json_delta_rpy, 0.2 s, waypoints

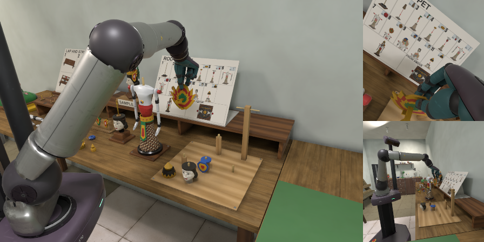R 351 517 309, -9 3 -100, 39 92 -1, 0, tips 15 41 125, 24 54 126, 5 55 125, -10 43 56, -22 42 51. Base. Camera 446 -421 592, -10 90 -42, 99 9 -4

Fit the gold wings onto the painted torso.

{"arm": {"position": {"x": -31.2, "y": 17.9, "z": 58.6}, "rotation": {"roll": 0.2, "pitch": -0.1, "yaw": -0.2}, "thumb": {"thumb_x": 3.0, "thumb_y": 22.2, "thumb_z": -9.0}, "index": {"index_x": -2.7, "index_y": -11.8, "index_z": -5.0}, "middle": {"middle_x": 0.2, "middle_y": -9.3, "middle_z": -4.5}, "ring": {"ring_x": -0.3, "ring_y": -0.5, "ring_z": 0.2}, "little": {"little_x": 0.5, "little_y": 0.0, "little_z": 0.2}}}
